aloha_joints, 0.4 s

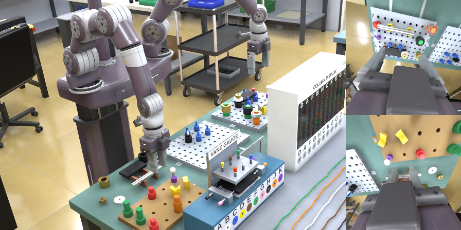R joints 5 35 29 97 1 19 -9, 430 -221 102, 0 0 -100, 5 -100 0, 32. L joints 34 33 9 99 0 39 -35, 403 423 216, 0 0 -100, 0 -100 0, 94. Torso joints 827. Base. Camera 1320 -1019 892, -63 63 -46, 74 67 -10
[0.601, 0.569, 0.162, 1.732, 0.002, 0.679, -0.603, 1.00, 0.091, 0.606, 0.507, 1.692, 0.016, 0.338, -0.153, 0.34, 0.827, 0.000, 0.000, 0.000]

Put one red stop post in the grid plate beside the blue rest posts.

[0.601, 0.569, 0.162, 1.732, 0.001, 0.678, -0.603, 1.00, 0.226, 0.697, 0.482, 1.590, -0.015, 0.367, -0.216, 0.34, 0.827, 0.000, 0.000, 0.000]
